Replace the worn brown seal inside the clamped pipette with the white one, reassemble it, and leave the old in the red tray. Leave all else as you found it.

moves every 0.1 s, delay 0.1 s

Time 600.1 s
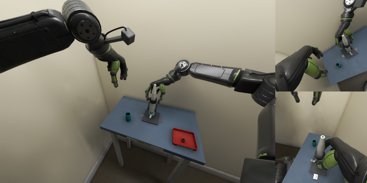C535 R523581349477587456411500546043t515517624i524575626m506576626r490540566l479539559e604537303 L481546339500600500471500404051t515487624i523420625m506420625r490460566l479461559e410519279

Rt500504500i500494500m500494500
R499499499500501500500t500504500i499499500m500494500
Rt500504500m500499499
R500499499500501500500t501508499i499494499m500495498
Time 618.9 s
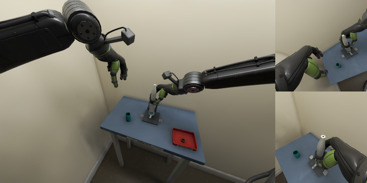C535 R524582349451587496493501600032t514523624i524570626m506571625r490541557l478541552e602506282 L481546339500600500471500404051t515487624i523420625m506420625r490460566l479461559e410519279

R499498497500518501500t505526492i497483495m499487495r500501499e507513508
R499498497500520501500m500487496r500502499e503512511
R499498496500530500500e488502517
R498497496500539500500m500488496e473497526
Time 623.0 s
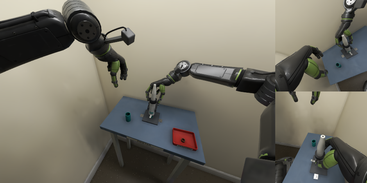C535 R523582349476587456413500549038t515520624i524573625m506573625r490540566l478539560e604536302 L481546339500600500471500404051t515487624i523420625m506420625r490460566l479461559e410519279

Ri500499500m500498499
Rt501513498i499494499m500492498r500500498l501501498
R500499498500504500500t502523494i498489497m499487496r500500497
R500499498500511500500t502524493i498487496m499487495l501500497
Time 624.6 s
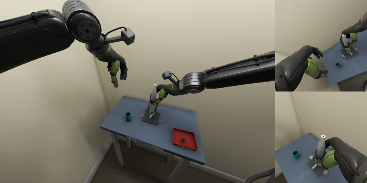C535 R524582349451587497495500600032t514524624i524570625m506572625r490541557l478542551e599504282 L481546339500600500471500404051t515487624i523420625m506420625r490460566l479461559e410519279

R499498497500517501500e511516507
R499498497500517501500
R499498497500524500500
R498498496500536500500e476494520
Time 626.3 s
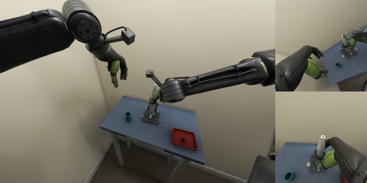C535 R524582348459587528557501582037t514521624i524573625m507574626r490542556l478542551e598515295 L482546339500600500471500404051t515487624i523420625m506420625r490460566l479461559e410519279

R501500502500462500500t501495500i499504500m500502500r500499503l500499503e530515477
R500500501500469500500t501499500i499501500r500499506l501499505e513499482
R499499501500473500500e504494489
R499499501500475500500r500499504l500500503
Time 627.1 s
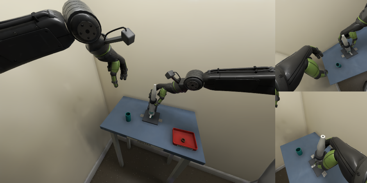C535 R524582349452587485471500596048t515515624i524578626m507578626r490540565l478540558e613525287 L481546339500600500471500404051t515487624i523420625m506420625r490460566l479461559e410519279

R498500500500472499500
R497499500500467500500l501499501
R497499500500464501500
R497498500500469501500
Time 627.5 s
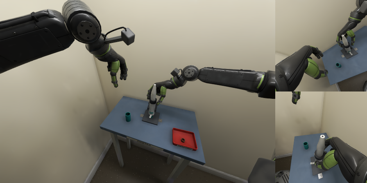C535 R524582350463587466434501575048t515515624i524578626m507578626r490540566l479539559e611534295 L481546339500600500471500404051t515487624i523420625m506420625r490460566l479461559e410519279

R497498499501477500500
R498499499501487500500
R499499498
R500499498
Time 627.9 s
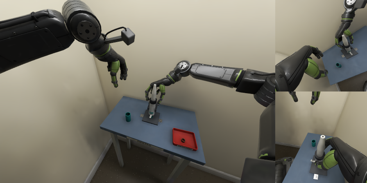C535 R523582349476587456412500548048t515515624i524578626m507578626r490540566l479539560e604537302 L481546339500600500471500404051t515487624i523420625m506420625r490460566l479461559e410519279

hold
hold
hold
Rt500505501i500495500m499494500
R499499499500501500500
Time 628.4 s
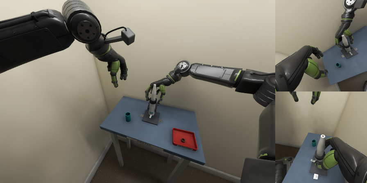C535 R523582349476587456412500548048t515515624i524578626m507578626r490540566l479539560e604537303 L481546339500600500471500404051t515487624i523420625m506420625r490460566l479461559e410519279

R500499499t500505500i500495500m500494500
R500499499500501500500t500505500i500494500m500494500
Rt500505500i500494500m500494500
Rt500500499i500497500m500499500
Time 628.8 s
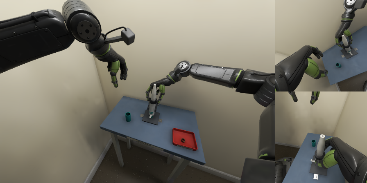C535 R523582350475586456413500549036t515521625i524572626m506572626r490540566l479539560e604537302 L481546339500600500471500404051t515487624i523420625m506420625r490460566l479461559e410519279

R500499498500501499500t500511498i499495499m500494498r500500499l500500499
R500499498500502499500t501522494i499491497m500490495r500500497l500500497
R500499498500508500500t503530491i498486496m499485494
R501499498500516501500t503528491r500500497l501500497
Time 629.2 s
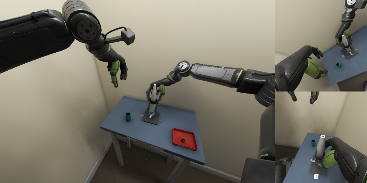C535 R523582349475587457414501551033t515523624i524570625m507571625r490540564l479539558e605537302 L481546339500600500471500404051t515487624i523420625m506420625r490460566l479461559e410519279

R502498498501525500500t503528491i498486496m499485495r500500497l501501497
R502499497501533499500
R502498497501534500500r500500497l500500498
R501498497500529500500t502526492r500500497l500500498
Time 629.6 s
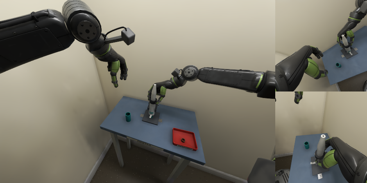C535 R524582349460587471442500581032t516523624i523570625m506571625r490540561l479540555e612534294 L482546339500600500471500404051t515487624i523420625m506420625r490460566l479461559e410519279

R500498498500525500500l500500498
R500498498500523500500r500501498l500501498
R500498497500522500500t501520495i499490498m500489497r500501498
R500498497500522500500l500501499e483466491
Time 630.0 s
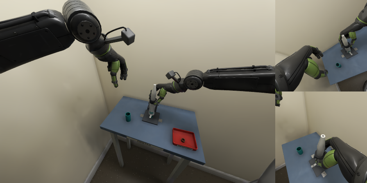C535 R524583349452587487475500597032t515523624i523570625m506570625r490540558l479540552e612523287 L481546339500600500471500404051t515487624i523420625m506420625r490460566l479461559e410519279

R500498496500522500500r499501499l500501499e491484496
R499498497500521500500m500488496e499502503
R499498497500521500500t502522494i499488497m500486495r500502499l500501499e501509508
R499498497500523500500t503525492i499487496m500485494e497509513
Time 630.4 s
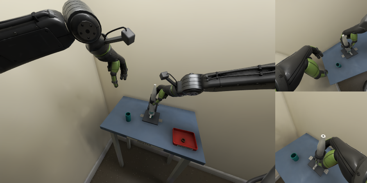C535 R524583349450587503506500600033t514523624i524570626m506571626r490541557l478541551e608515285 L481546339500600500471500404051t515487624i523420625m506420625r490460566l479461559e410519279

R499498496500534500500t503526492i498486496m499484494e485504522
R498497495500542500500t503520495i498490498m499488496e466490528
R498497496501537501500t503522494i498489497m499487495r499501500e463489526
R498497497501526501500t503525493i499487497m500486495e474498521
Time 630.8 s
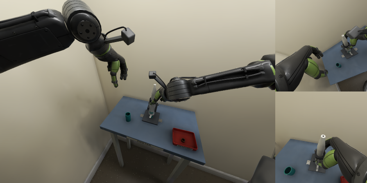C535 R523583348459587527554500584033t514523624i523570626m506571626r490543556l478542551e600515293 L481546339500600500471500404051t515487624i523420625m506420625r490460566l479461559e410519279

R499497497500513500500t504528491i499485496m500484494
R500497498500505500500
hold
hold
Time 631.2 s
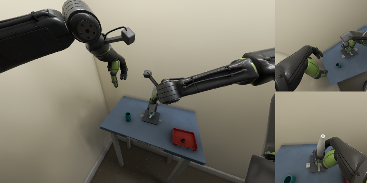C535 R524583348463587534568500573032t514523624i524570625m506571626r490543556l478542551e593514299 L482546339500600500471500404051t515487624i523420625m506420625r490460566l479461559e410519279

R500497499500499500500t503521494i498489497m499488496
R500497499500498500500t501507499i499496499m500496499
R500497499500491500500t500499500i500501500m500501500
R501497500500482500500t500497500i501503500m500503500
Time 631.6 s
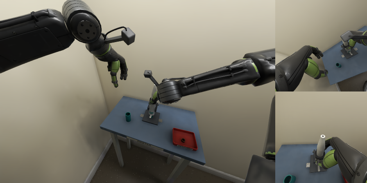C535 R524583348462587532566501575034t514522624i524571626m506571626r490543556l478542551e594515299 L482546339500600500471500404051t515487624i523420625m506420625r490460566l479461559e410519279

R501498501500469500500t500496500i500505500m500505500e541527482
R501500502500459500500t500493500i500508500m500508500r500498503l500498504e545530476
R502501502500462500500t501495500i499505500m500506499r500499503l500499503e530516476
R501500501500468500500m500502499r500499505l501498506e513500482
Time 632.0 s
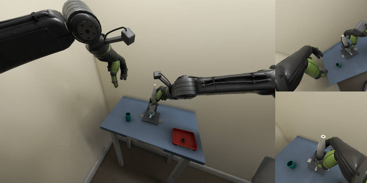C535 R524583349451587511524501597046t514517624i524577626m506578626r490542558l478541552e608524291 L481546339500600500471500404051t515487624i523420625m506420625r490460566l479461559e410519279

R499499501500471500500r500499503l501499503e505495489
R499498502500473500500r501497504
R499499502501475500500r500498504l500500502
R499500502501476500500r500499503
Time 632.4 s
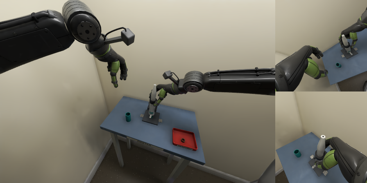C535 R524583349451587490482501598049t515515624i523578626m506579625r490540563l478539556e613524286 L481547339500600500471500404051t515487624i523420625m506420625r490460566l479461559e410519279

R499499501500476500500r500500502
R499499500500474499500r500501502l501500502
R498499500500469499500
R497499501500465500500
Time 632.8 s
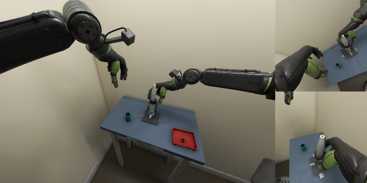C535 R524583350459587473446501584049t515515624i523578626m506579625r490540566l479539559e613532291 L481547339500600500471500404051t515487624i523420625m506420625r490460566l479461559e410519279

R497499500500466501500
R497499499500472501500
R498498499501481501500e483498515
R499498499501491500500
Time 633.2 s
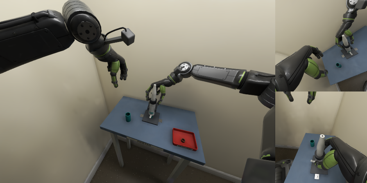C535 R523583349474586457415501552049t515515624i523578626m506579625r490540566l479539559e606537301 L481547339500600500471500404051t515487624i523420625m506420625r490460566l479461559e410519279

hold
hold
hold
hold
R499500499t500505500i500495500m500495500
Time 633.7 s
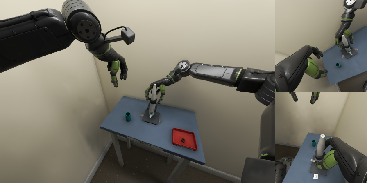C535 R524582349476587456413500549049t515515624i523578626m506579625r490540566l479539559e604535302 L481546339500600500471500404051t515487624i523420625m506420625r490460566l479461559e410518279

hold
R499499498500501500500t500505500i500495500m500495500
Rt500504500i500494500m500495500
Rt500504500i500494500m500495500
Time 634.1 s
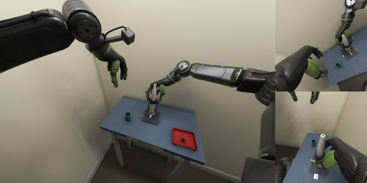C535 R523582349476587456413500549039t515520624i523573626m506574625r490540566l479539559e604535302 L481546339500600500471500404051t515487624i523420625m506420625r490460566l479461559e410519279

R499499499500501500500t500504500i500499500m500495500
Rt500504499i500496499m500498499
R500499498500502500500t501515497i499492498m500494498r500500497l500500498
R500499498500508500500t501521495i499488497m500491497
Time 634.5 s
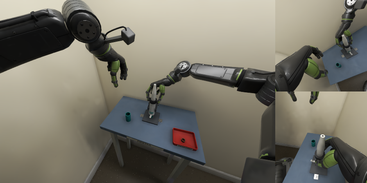C535 R523582349475586456414500550035t515521624i524571626m506571625r490540566l479539559e604535302 L481546339500600500471500404051t515487624i523420625m506420625r490460566l479461559e410519279

R501499498501515500500r500500497l501500497
R502499497501525499500t502520495i499488497m500490497r500500497
R502499497500534499500r500500497l501501498
R501499496500534500500t503522494i498487497m499489496r500500497l500500498
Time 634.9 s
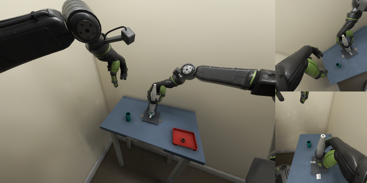C535 R524582349464587466432501573033t515523624i524570625m507571625r490540562l479539556e609533296 L481546339500600500471500404051t515487624i523420625m506420625r490460566l479461559e410519279

R500498496501529501500t503525493i498486497m499488496r500500497l500500498
R499498497500524500500t504528491i497484496m499486495l500500498
R499498497500522500500r500501497l500501498
R499498497500521500500l500501498
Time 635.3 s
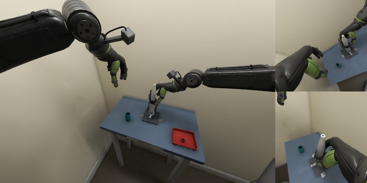C535 R523583349453587484468500595032t515523624i524570626m506570625r490540559l479540554e611522287 L481546339500600500471500404051t515487624i523420625m506420625r490460566l479461559e409519279

R499498497500519500500t504526492i499485496m500488496r500501498l500501498e458444487
R500498497500516500500r500501498e464458490
R499499497499514500500t504524493i499486496m500489496l500501499e486485496
R499498497500514500500t504526492i498484496m500487495r499501499
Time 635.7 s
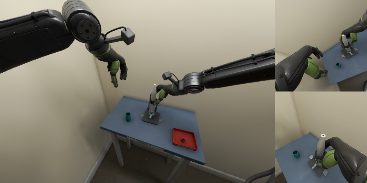C535 R524583349451587496493500600032t515523624i524570626m506571625r490542557l478541551e597502282 L481546339500600500471500404051t515487624i523420625m506420625r490460566l479461559e410519279

R499498497500515501500t505527491i497484495m499486494r499502499
R499498498500515501500
R498498498500515500500m499486495
R498498497500523500500e487495509
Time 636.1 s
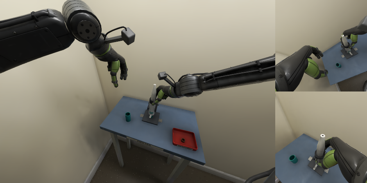C535 R524583349451587507514501599032t515523624i523570626m506570625r490543556l478542551e599505283 L481546339500600500471500404051t515487624i523420625m506420625r490460566l479461559e410519279

R498497496500536500500e475493518
R497497496501538500500e473500526
R497497496501531500500e479507526
R498497497500520500500e487507518
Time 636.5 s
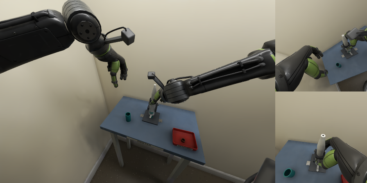C535 R524583348460587529558500582032t515524624i523571626m505571625r490543556l478542551e591504290 L481546339500600500471500404051t515487624i523420625m506420625r490460566l479461559e410519279

hold
hold
hold
hold
Rt502514497i499491498m500493498e503503502
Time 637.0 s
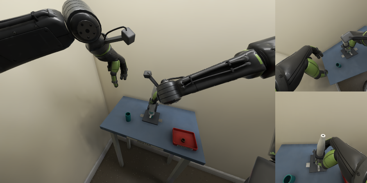C535 R524583348463587533567500574032t515524624i523571626m505570625r490543556l478542551e588506294 L482546339500600500471500404051t515487624i523420625m506420625r490460566l479461559e410519279

R499497499500499500500t500501500i500500501m500499500e508508503
R500497499500492500500t500498500i500502500m500502500e522519502
R500498500500482501500t500496500i500504500m500504500e537529498
R501499501500470501500t501492500i500507499m500508500r500499502l500499501
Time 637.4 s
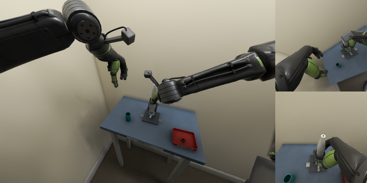C535 R524583348462587531564500577036t515522624i523572626m505572626r490543556l478542551e592510295 L482546339500600500471500404051t515487624i523420625m506420625r490460566l479461559e410519279

R502500502500462500500i500507499m501508500r501496504l500500503e547535480
R501500502500463499500t500496500i501503500m501504500r500499505l500499503
R500500501500468500500m501500500r500499503l501498506
R499500501500471500500m500498500r500501505e510504490
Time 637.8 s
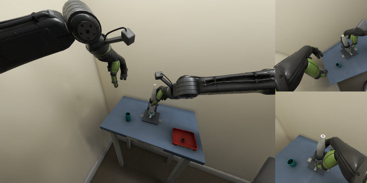C535 R523583349451587509519501598050t515515624i523579625m506580625r490540559l478541553e610523289 L481546339500600500471500404051t515487624i523420625m506420625r490460566l479461559e409519279

R499499501500472500500l500500503e502497494
R499498502501473500500t500501500l500500502
R500499502501475500500r500500502
R500499502500475500500
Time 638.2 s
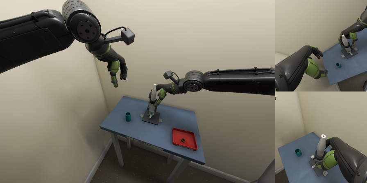C535 R523583349452587488477501597049t515515624i524578626m506578625r490541564l478540558e613525287 L481546339500600500471500404051t515487624i523420625m506420625r490460566l479461559e410519279

R499499501500472499500r500499501l501500501
R498500500500468499500r500499501
R496499500500465500500
R496498500500468501500
